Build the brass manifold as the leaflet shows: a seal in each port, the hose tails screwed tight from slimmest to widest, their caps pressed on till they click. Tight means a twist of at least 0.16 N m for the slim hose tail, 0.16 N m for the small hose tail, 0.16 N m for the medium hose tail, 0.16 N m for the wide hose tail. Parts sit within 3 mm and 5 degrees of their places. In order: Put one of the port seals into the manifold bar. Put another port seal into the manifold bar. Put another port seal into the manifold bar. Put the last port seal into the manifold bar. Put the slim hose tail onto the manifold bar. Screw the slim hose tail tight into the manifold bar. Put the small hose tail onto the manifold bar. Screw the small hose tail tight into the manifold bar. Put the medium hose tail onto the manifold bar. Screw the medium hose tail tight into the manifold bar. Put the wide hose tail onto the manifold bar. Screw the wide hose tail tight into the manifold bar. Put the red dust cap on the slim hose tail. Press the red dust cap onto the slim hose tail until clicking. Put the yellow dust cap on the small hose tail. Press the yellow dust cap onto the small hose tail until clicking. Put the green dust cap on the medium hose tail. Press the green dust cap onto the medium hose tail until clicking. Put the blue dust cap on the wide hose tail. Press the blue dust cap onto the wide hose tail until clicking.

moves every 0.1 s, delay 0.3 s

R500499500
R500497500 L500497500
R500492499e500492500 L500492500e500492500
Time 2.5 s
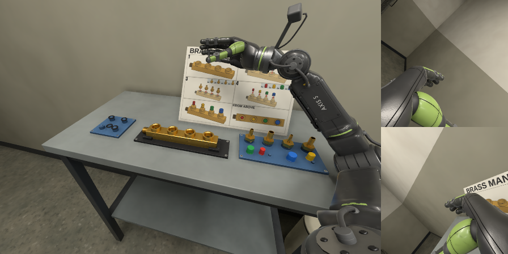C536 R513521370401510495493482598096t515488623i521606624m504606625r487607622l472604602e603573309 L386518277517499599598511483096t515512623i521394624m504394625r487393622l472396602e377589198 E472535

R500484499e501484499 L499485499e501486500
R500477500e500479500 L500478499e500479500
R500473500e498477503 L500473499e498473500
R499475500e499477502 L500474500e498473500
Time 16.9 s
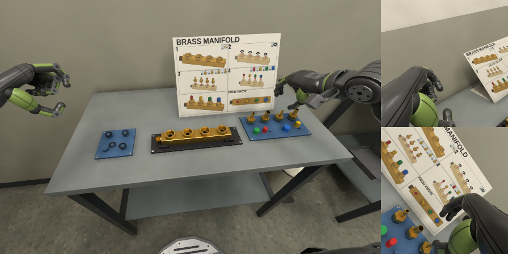C548 R580580353508594533462472588044t515517624i524576625m506577625r490541566l479539560e629570260 L431558325546578542482554418021t517478606i517428608m506456574r490460566l478461560e372581236 E493547

L510522503499509517500
L510522503498509517500
L510523503499509517500
L510524503499509516500
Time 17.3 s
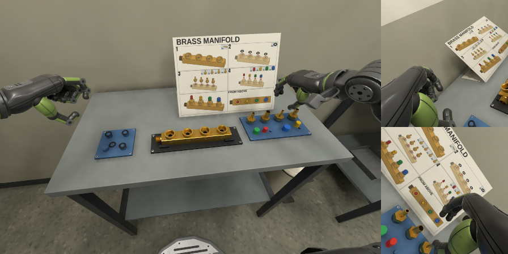C548 R580580353508594533462472588044t515517624i524576625m506577625r490541566l479539560e629570260 L434567327530589535458545421021t517478606i517428608m506456574r490460566l478461560e372579242 E493547

L510525502499510517500
L509526502499510517500
L508528502499509517500
L508530502499509517500
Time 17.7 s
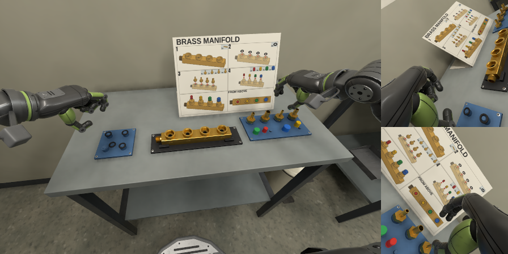C548 R580580353508594533462472588044t515517624i524576625m506577625r490541566l479539560e629570260 L438578328511595531438531428021t517478606i517428608m506456574r490460566l478461560e375580249 E493547

L507531501499508515500
L505530500499507513500
L503526499499506510500
L501518499500504507500
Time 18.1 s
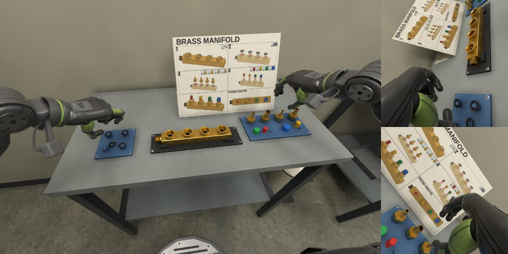C548 R580580353508594533462472588044t515517624i524576625m506577625r490541566l479539560e629570260 L440591329491595529423512437021t517478606i517428608m506456574r490460566l478461560e378583255 E493547

L500510499500502504500
hold
hold
hold
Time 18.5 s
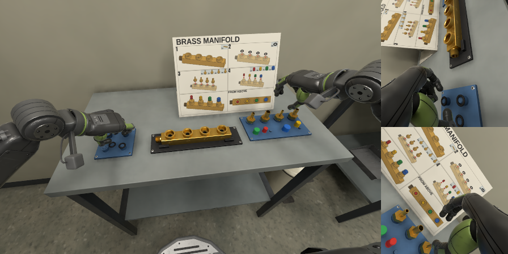C548 R580580353508594533462472588044t515517624i524576625m506577625r490541566l479539560e629570260 L441601329480594529418500443021t517478606i517428608m506456574r490460566l478461560e380585257 E493547

hold
hold
R499498498 L499498498
hold
R499498498
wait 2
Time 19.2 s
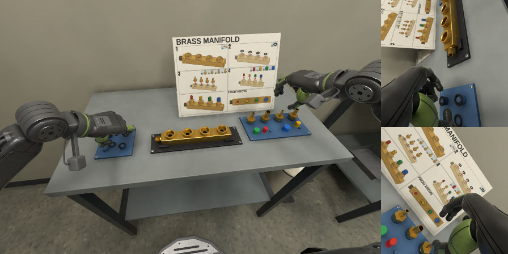C548 R580580353508594533462472588044t515517624i524576625m506577625r490541566l479539560e629570260 L441602329480594529418500443021t517478606i517428608m506456574r490460566l478461560e379585256 E493547

L500506500
L500513500
L500518500
L499519500
L499516500
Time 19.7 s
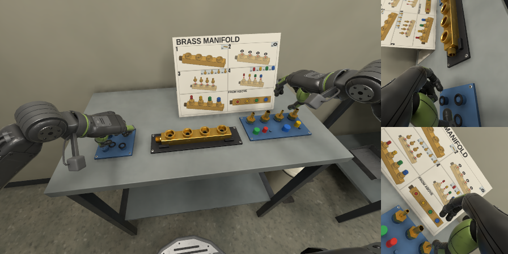C548 R580580353508594533462472588044t515517624i524576625m506577625r490541566l479539560e629570260 L441604329480594529418500443021t517478606i517428608m506456574r490460566l478461560e380586256 E493547

L500511499
L500505499
hold
hold
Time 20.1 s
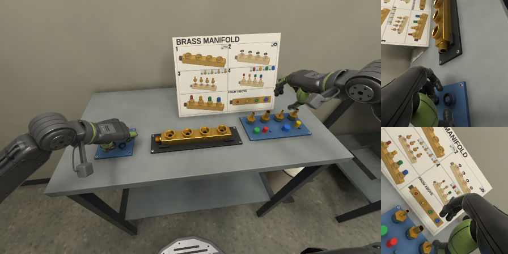C548 R580580353508594533462472588044t515517624i524576625m506577625r490541566l479539560e629570260 L441611330480594529418500443021t517478606i517428608m506456574r490460566l478461560e380588253 E493547

Lt501495500i501505500
hold
Li501505500
Lt500498500i500505500
Li500505500
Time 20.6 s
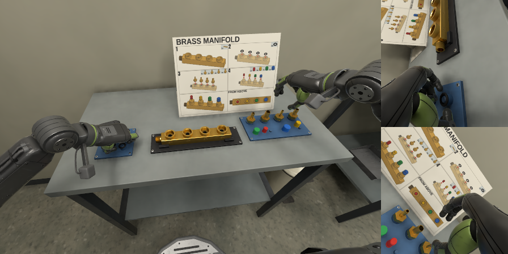C548 R580580353508594533462472588044t515517624i524576625m506577625r490541566l479539560e629570260 L441612330480594529418500443018t517476606i517430608m506456574r490460566l478461560e380589253 E493547

Lt500498500i500505500
Lt500501500i500501500
Lt500499499i501502498m500500499r500500499l501500499
Lm500500497r500500497l501500497
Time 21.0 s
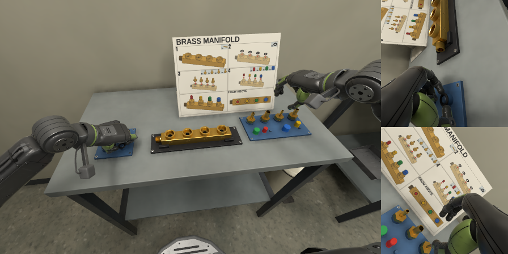C548 R580580353508594533462472588044t515517624i524576625m506577625r490541566l479539560e629570260 L441612330480594529418500443012t517473607i518436608m506457574r490460566l478461560e380589253 E493547

Lt500497499i500503499
L500498499m500500497r500500497
L500493499m500500497r500499498l500499498
L500486499500501500500t500499500r500499498
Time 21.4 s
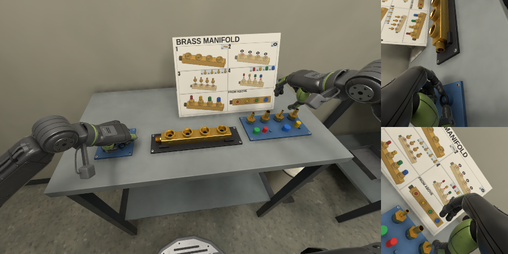C548 R580580353508594533462472588044t515517624i524576625m506577625r490541566l479539560e629570260 L441612330480594529418500443011t517473606i518436607m506456572r490460563l479461557e380589253 E493547

L501476500
L504469500500502500500
L517468502500504499500
L532473505500505499500
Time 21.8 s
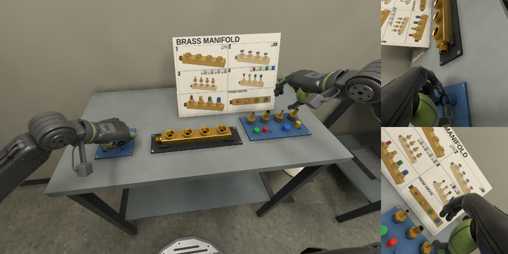C548 R580580353508594533462472588044t515517624i524576625m506577625r490541566l479539560e629570260 L442606330480594529417500444010t517472607i518436608m506456569r490459561l479460555e380587255 E493547

L543484508500506500500
L547493509500507500500
L549498508500507500500
L548499507500507500500
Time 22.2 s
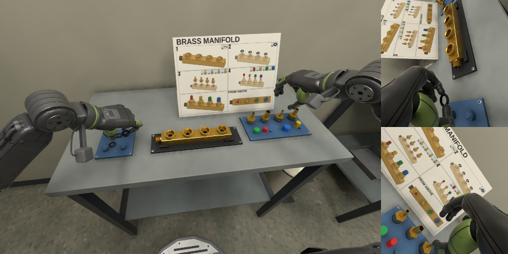C548 R580580353508594533462472588044t515517624i524576625m506577625r490541566l479539560e629570260 L454596332483594530413500450010t517472607i518436608m506456569r490459561l479460555e387586269 E493547

L544501506500507500500
L536502506500506500500
L525503504500504499500
L515504502
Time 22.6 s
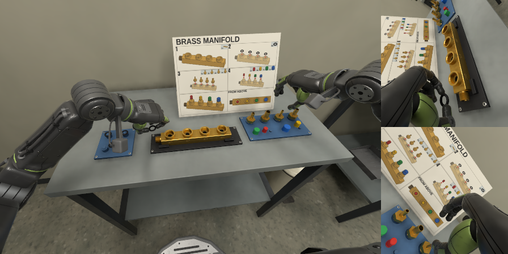C548 R580580353508594533462472588044t515517624i524576625m506577625r490541566l479539560e629570260 L474596336485594531409499459010t517472607i518436608m506456569r490459561l479460555e401587283 E493547

L507503500501501499500
hold
hold
hold
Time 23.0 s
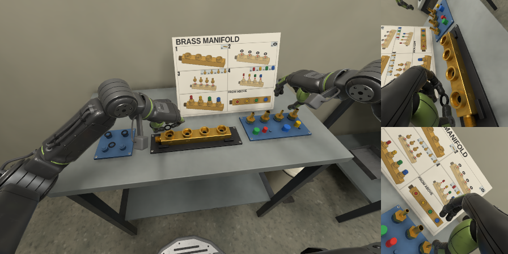C548 R580580353508594533462472588044t515517624i524576625m506577625r490541566l479539560e629570260 L482598337487594531407500463010t518472607i518436608m506456569r490459561l479460555e407588286 E493547

L499505498
L499512498
L499513498
L499510499
hold
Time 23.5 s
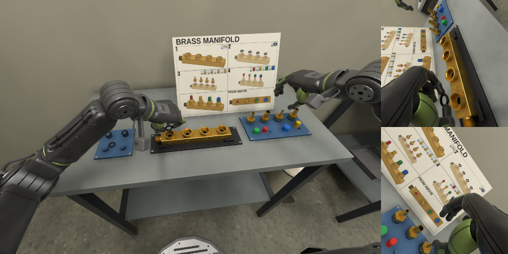C548 R580580353508594533462472588044t515517624i524576625m506577625r490541566l479539560e629570260 L483600337488594532407500463010t518472607i518436608m506456569r490459561l479460555e407590285 E493547

hold
L499499499
hold
hold
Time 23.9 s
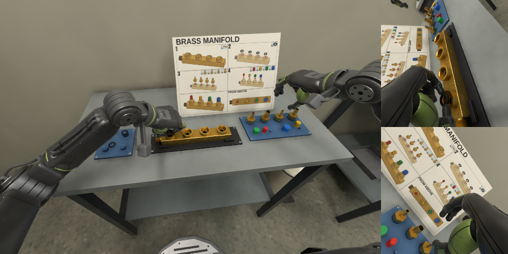C548 R580580353508594533462472588044t515517624i524576625m506577625r490541566l479539560e629570260 L483603337488594532407500463010t518472607i518437608m506456569r490459561l479460555e406591284 E493547

Li500501500
Lt500501500i500499500
Lt500504500i500497500
Lt499506501i499495500
Lt499508501i499491500m500500503r500500502l500500502
Lt499504500i499491500m500500504
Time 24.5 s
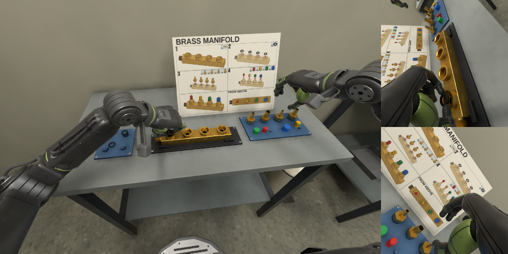C548 R580580353508594533462472588044t515517624i524576625m506577625r490541566l479539560e629570260 L483603337488594532407500463012t517473607i518435608m506456569r490459561l479460555e406591284 E493547

Lt500501499m500500504r500500502
L498498499i500499500m500500503r500500502l500500502
L494492500500499500500i500502500r500500502
L487485501500497500500r500500502
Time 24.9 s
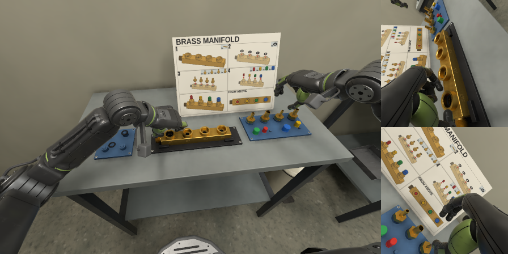C548 R580580353508594533462472588044t515517624i524576625m506577625r490541566l479539560e629570260 L483603337488594532407500463024t517480607i516425608m506457572r490459563l478460557e406591284 E493547

L473485504500495500500l500501501
L458490506500494500500r500501501
L449494507500493500500
L449497507500493500500l501500500
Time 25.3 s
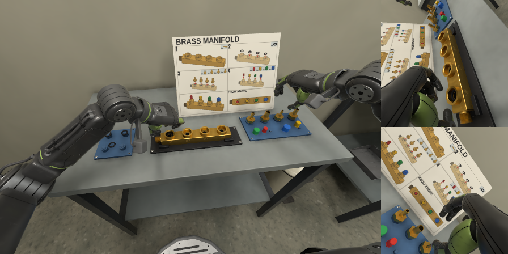C548 R580580353508594533462472588044t515517624i524576625m506577625r490541566l479539560e628570260 L477599338486594531409500459022t517479606i517427608m506457574r490459565l478460559e403589283 E493547

L449500508501493500500
L450502508501493501500
L455506507500493501500
L464510505500495500500
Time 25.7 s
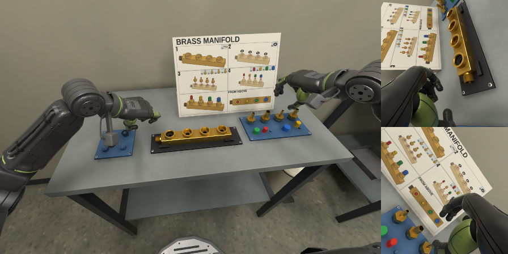C548 R580580353508594533462472588044t515517624i524576625m506577625r490541566l479539560e629570260 L455598342483594530413501450022t517479606i517427608m506457574r490460566l479461559e391586274 E493547

L477513503500497500500
L490512501
L498508500
L500503499
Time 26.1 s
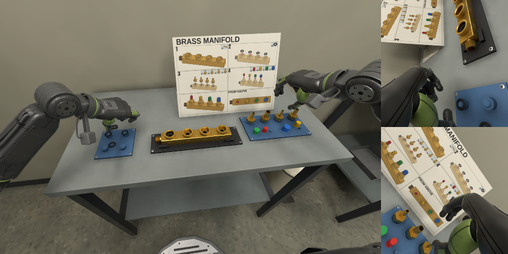C548 R580580353508594533462472588044t515517624i524576625m506577625r490541566l479539560e629570260 L440602345481594529417500444022t517479606i517427608m506457574r490460566l479460559e385586266 E493547

hold
hold
L500508499
L501517499
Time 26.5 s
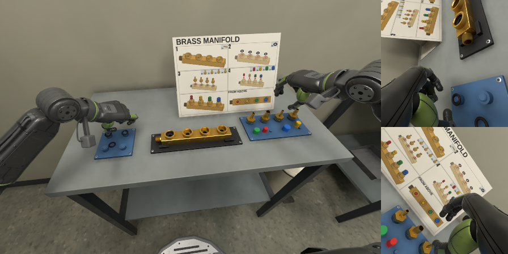C548 R580580353508594533462472588044t515517624i524576625m506577625r490541566l479539560e629570260 L439604345480594529417500444022t517479606i517427608m506457574r490460566l479461559e385586265 E493547

L501519498500499500500
L500514498
L499507499
L499502499
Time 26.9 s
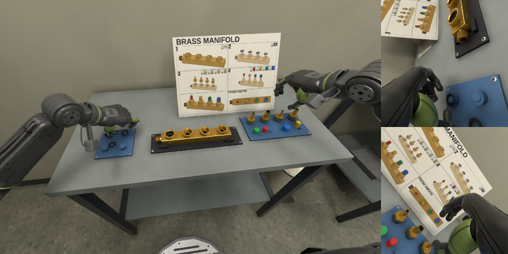C548 R580580353508594533462472588044t515517624i524576625m506577625r490541566l479539560e629570260 L440610345480594528418500443022t517479606i517427608m506457574r490460566l479460559e385589263 E493547

hold
hold
Lt501495500i501505500
hold
